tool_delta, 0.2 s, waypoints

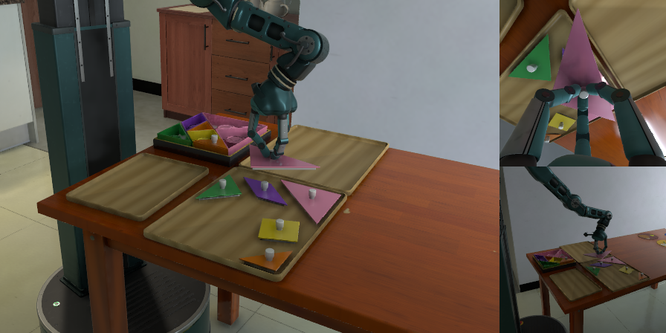R 67 434 1077, 2 100 -1, 99 -3 -10, 9, tips 0 -12 152, 13 7 153, -10 6 152. Base. Camera 530, 1 40 92, 100 -4 0

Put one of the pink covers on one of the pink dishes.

R547514499500501536491t500517491i478486486m520489486 B500500500
